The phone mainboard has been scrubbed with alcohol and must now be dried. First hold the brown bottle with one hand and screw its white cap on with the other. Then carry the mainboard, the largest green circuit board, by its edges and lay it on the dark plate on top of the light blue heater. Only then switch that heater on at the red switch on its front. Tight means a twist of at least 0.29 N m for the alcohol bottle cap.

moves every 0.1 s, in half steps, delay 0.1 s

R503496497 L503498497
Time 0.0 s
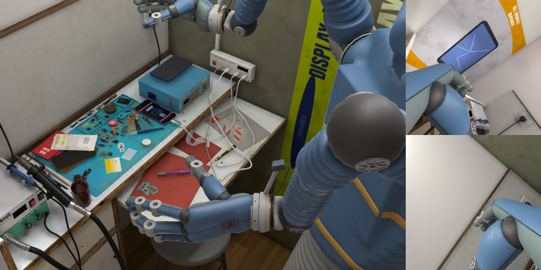C543 R463677587403508476476502597153t526483696i537667699m507668700r478668694e565582533 L487711436429511570569494572154t526517696i537333699m507332700r478331694e567611374

Ri499500500m500497500
Ri496500500m500469498r500484502
Ri493500499m501431477r500434490
Ri492500499m503415440r502407454
R504496499i494501499m503440433r504422417
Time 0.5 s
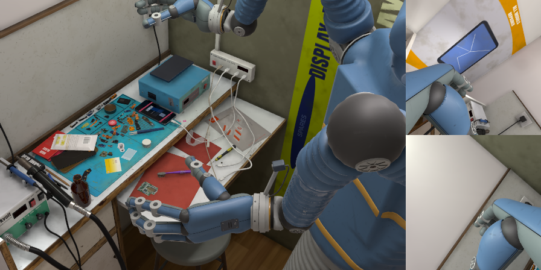C543 R463677587403509476476502597139t526483696i533666698m507630694r478641695e565582533 L487711436429511570569494572154t526517696i537333699m507332700r478331694e567611374

Rm503475454r504465428
Ri499500500m501494482
Rm500498490r500500489
Rt500501500i500499500m500500493 Lt500499500i500501500m500501500r500501500
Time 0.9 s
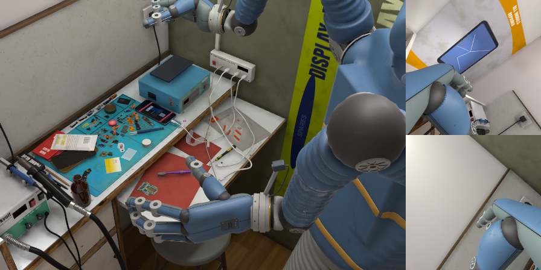C543 R463677587403509476476502597110t527482696i527668697m511570627r482564610e565582533 L487711436429511570569494572154t526517696i537333699m507332700r478331694e567611374

R501500499503498500500t500509502i499491503 L501498501496500501500t500491502i500509501m500509500r500509500
R500506497506496497500t500514502i499486502 L498500507491502502500t500489501i500512501m500512500r500512500
R497514497510490496500t500514501i500482501 L492504515481504503500t500484501i500514500m500512500r500512500
R495522494514486495500i500488500 L488510522474504505500t500488500i500512500m500512500r500512500
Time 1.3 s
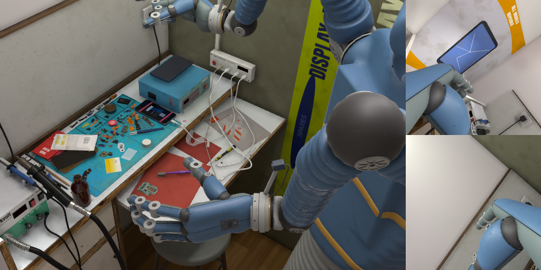C543 R463678587403509476475500597099t526490698i526658700m511570620r481564607e564583534 L487712436429512570570495572142t527509698i537342700m507340700r478340694e567611375

R493528493519482494500i500489500 L485514528464506506500t500488500i500512500m500512500r500512500
R493534490522480491500t500500498i500487500 L483518532460506507500t500488500i500513500m500512500r500512500
R493536490522478491500t500503498i500488500e447536508 L480518532456506508500t500488500i500512500m500512500r500512500
R493536487523478490500t500510500i500489500e447538505 L480518532456506508500t500489500i500512500m500512500r500512500
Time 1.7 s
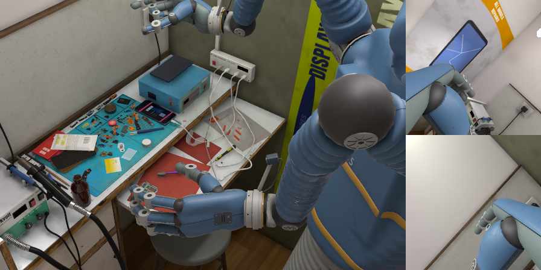C543 R462683585407516467466492594080t527499698i527640700m511570620r481564607e558586537 L484715441431523569572511568110t527493698i537359700m507356700r478355694e565610386

R493536487524478491500t500512500i500488499 L482518533456506508500t500490500i500511500m500512500r500512500
R495536486524478491500t500512500i500488495 L480518535456506508500t500491500i500505500m500510500r500510500
R496536484524478491500t500511500i502488488 L481520536454506507500t500498500i500504500m500505500r500505500e497502573
R499536482523478490500t500511500i504488480 L480520537454506507500t500498500m500503500r500503500e496506552
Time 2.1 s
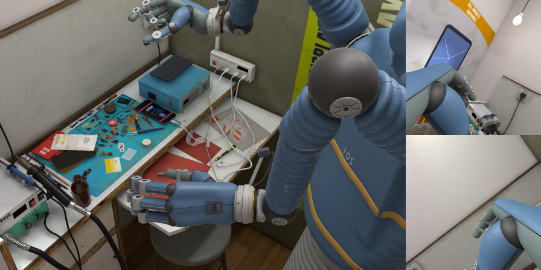C543 R460692582414529457451480585057t527513698i527621696m511570620r481564607e548593538 L479720448433540563574535557080t527479698i537372700m507372700r478372694e564608405

R502536482523480490500t500511500i502495490 L481520536456506505500t500502500i500501500m500501500e493510528
R504534480523480490500t500510496i501497492 L481520536456508508500t500492500i500505500m500503500e487516509
R504534480524478491500t501510490 L483520535456508508500t500497500i500501500m500501500e486520499
R505536479523478490500t502511484 L481520536456508508500t500491499i500505499m500503499e486520508
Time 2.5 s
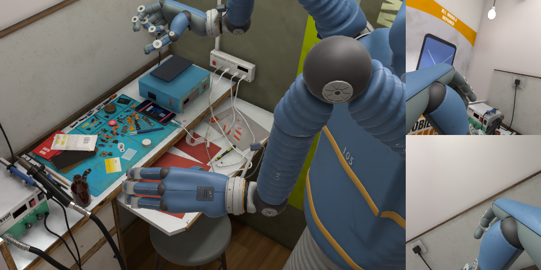C543 R460699580422539452440473575040t527525697i530613682m511570620r481564607e544597537 L475725453434552554575550544078t527478698i537375700m507374700r478373694e563609409

R505536479523478490500t502509483 L481520536457508507500t500502500i500498500m500499500e486520508
R505534479522478491500t501503491 L481520539457508507500e483522502
R505534479523478493500t500502494 L481522539457508507500e479528492
R504536478524478491500t500501502i501498499m500500499 L483522540457508509500e476532489
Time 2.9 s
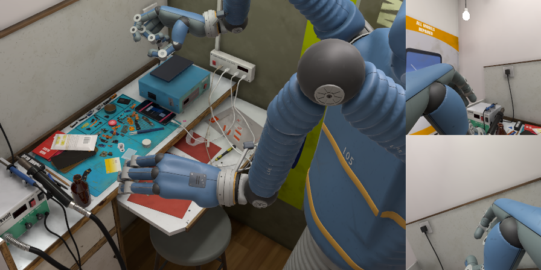C543 R461707576431551448429467562027t529538679i530611678m511570620r481564607e539602535 L471730459433562541574562525074t527475698i537376700m507374699r478373694e562611410

R501536477523478490500t500506502i501493498m500500496r500501496 L483522537457508509500e476534489
R500536479523478490500t500501498i500500501m500499500r500501500 L483522537457510509500e475536488
R498536480523478490500i499502501m500500501r500500501 L483522537457510507500e481530506
R498536480524478491500 L481522539457510507500e481530515
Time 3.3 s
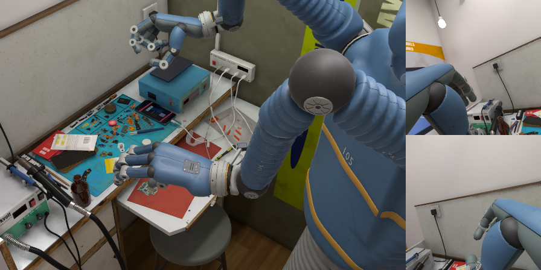C543 R461715572442562447419464546022t529541679i531607677m511570618r481565604e535607532 L467735466432568526571570503076t527476698i537375700m507374700r478373694e559616409

R498536480524478491500 L483522540457508507500e480534513
R500536479523480490500 L483524540459508508500e473542503
R497536479523480490500 L484524539459508508500e472548499
R497536479523480490500 L483526537459508508500e470550497
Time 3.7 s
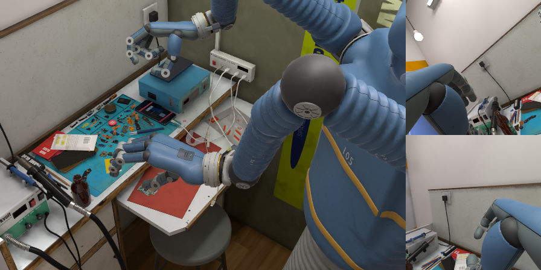C543 R461722569453573450412463529026t529539676i530611678m511570620r481564606e532613527 L463739472430571510568570480076t527476698i537375700m507374700r478373694e556620411

R497536479524478491500 L483526537456510508500e472552499
R498536477524478491500 L481526539457510509500e472554502
R498536477524478491500 L483526540457510509500e471556504
R498538477523478490500 L484528539459510508500e471560504
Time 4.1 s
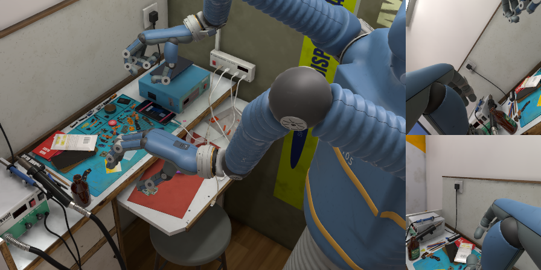C543 R461730566465582456407466511026t529539676i530611678m511570620r481564606e529618521 L459744478427568494564565458076t527476698i537375700m507374700r478373694e552627412

R498536477524478491500 L484528539459510508500e471562504
R497538476524478491500 L483528537459510508500e473566506
R497538476524478491500 L484528539459508508500e474570507
R497538476523480490500 L483528537459508508500e474574507
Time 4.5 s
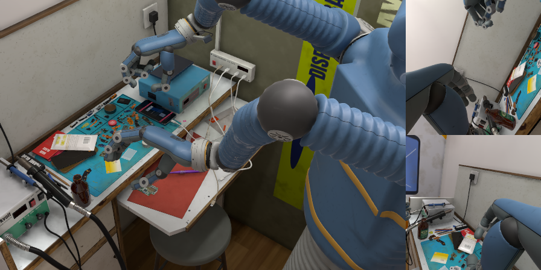C543 R460739562477591465404472491026t529539676i530611678m511570620r481564606e528625513 L455750485423560478558551437076t527476698i537375700m507374700r478373694e547639415

R498538477524480491500 L483528537459510508500e476576509
R498538474524478491500e493532469 L483528537459510508500e480576510
R497538476524478491500e498518483 L483530537459510508500e481578512
R498538474523478490500e502502496 L484530536459510508500e481582512
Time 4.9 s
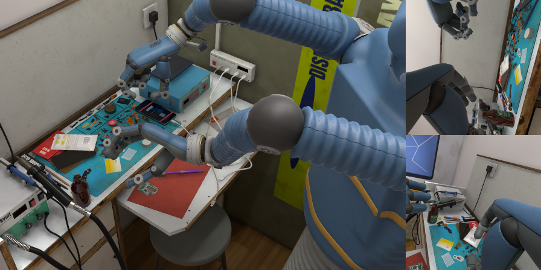C543 R460746560485596475405480477026t529539676i530611678m511570620r481564606e527629507 L451754490420551467554536424076t527476698i537375700m507374700r478373694e544647417

R498538477524478491500e503494500 L481532536457512509500e484586512
R500538476524478491500e503494500 L479536533457512509500e485590514
R498534477523480493500e503492503 L471546527459510508500e487600512
R498532477520482492500e501492507 L461558520463510507500e488612508
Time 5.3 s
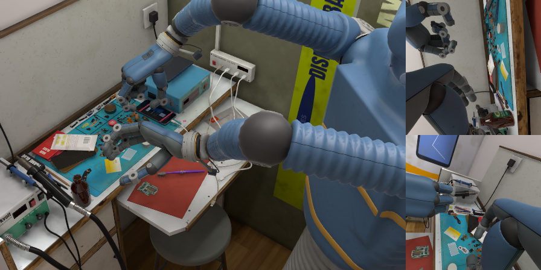C543 R460754556495599488408490462026t529539676i530611678m511570620r481564606e529628506 L447760497417537459549516414076t527476698i537375700m507374700r478373694e542660420

R499526482517486495500e500492511 L453566505471508504500e491622490
R502518485513488496500e498496513 L451568491e493626469
R502508490507492499500e495500513 L457556480e496618455
R503500494503496500500e492504512 L466544477501506501500e500592459
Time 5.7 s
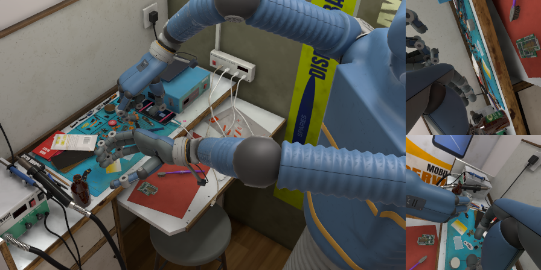C543 R459760554500600499412499452026t529539676i530611678m511570620r481564606e530625506 L439770499415526455547499412076t527476698i537375700m507374700r478373694e540679421

L478526482
R504496499
hold
hold
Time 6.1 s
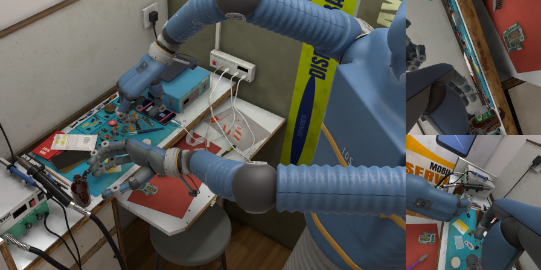C543 R459761553500600500413500451026t529539676i530611678m511570620r481564606e531624507 L434777496414525456545499411076t527476698i537375700m507374700r478373694e540689416

hold
hold
hold
hold
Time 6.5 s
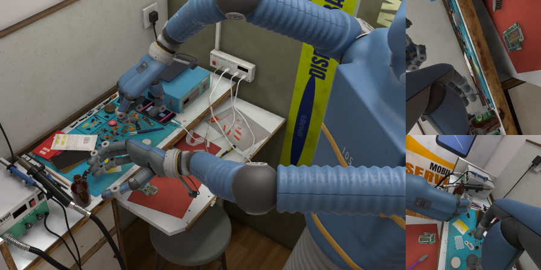C543 R459761553500600500413500451026t529539676i530611678m511570620r481564606e530624507 L434777496413526457544500410076t527476698i537375700m507374700r478373694e540689415

R506492497 L506494497
L506492497
hold
hold
hold
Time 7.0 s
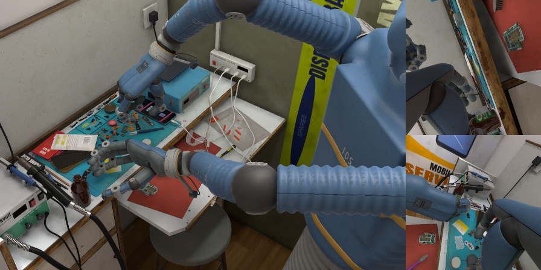C543 R460760553500600500413500451026t529539676i530611678m511570620r481564606e531624507 L434776496413526457544500410076t527476698i537375700m507374700r478373694e540689415

R503516500e485508525 L490504493t500496500i500503500m500503500r500503500
R506538500e478508542 L479514486i500502500m500501500r500505500
R506566500e467528547 L463522477t500486498i500507499m500504499r500504500
R504582502 L454524474t500497500i500502500m500501500
